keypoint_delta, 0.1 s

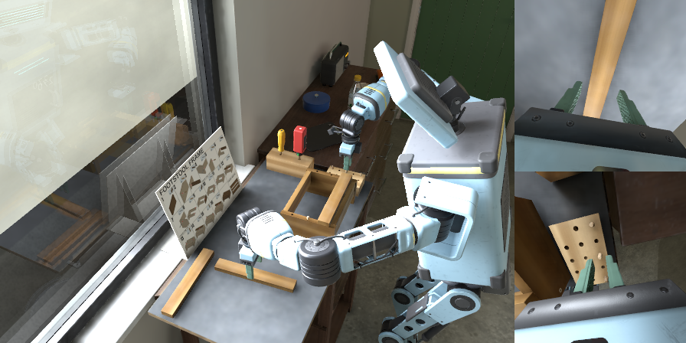R 325 1146 1464, 1 100 0, 44 0 90, 22. L -50 1178 977, 1 100 -1, -36 0 -93, 64. Base. Camera 2078, -2 62 78, 100 4 0

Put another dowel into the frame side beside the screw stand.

R499507501 L498509501499501501500501501 B500500500
